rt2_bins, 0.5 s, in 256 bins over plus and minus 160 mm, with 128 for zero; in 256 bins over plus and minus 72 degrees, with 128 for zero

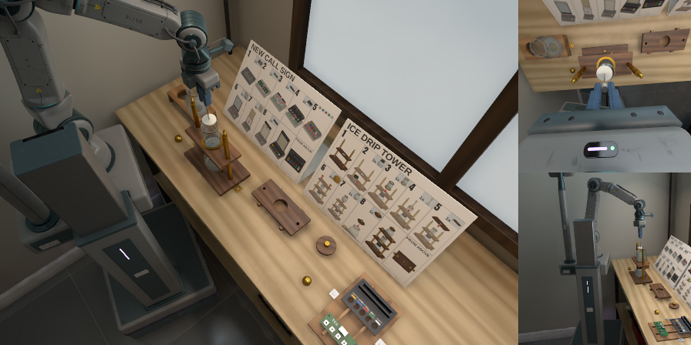R -15 -376 329, 1 -2 -100, -97 -24 0, 12. Base. Camera -742 -202 1095, 49 -23 -84, -43 -90 -1

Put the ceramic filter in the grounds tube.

0 124 131 122 128 128 128 236 128 128 128
